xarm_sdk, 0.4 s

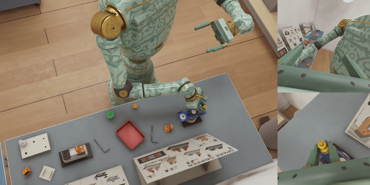R 524 -30 979, 60 29 -75, 44 -90 1, 23. L 326 65 1299, -37 -93 -7, -93 36 9, 110. Base. Camera 585 -659 2288, -25 31 -92, 69 72 5
right.set_servo_cartesian([523.5, -30.0, 979.1, 179.2, -41.7, 26.9])
right.set_gripper_position(181)
left.set_servo_cartesian([326.3, 64.9, 1299.4, 128.1, -83.6, -59.5])
left.set_gripper_position(850)
base.move(0.0, 0.0, 0.0)

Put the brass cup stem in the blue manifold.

right.set_servo_cartesian([523.4, -29.4, 971.8, 179.3, -41.7, 26.9])
right.set_gripper_position(2)
left.set_servo_cartesian([326.2, 64.8, 1299.7, 128.3, -83.6, -59.7])
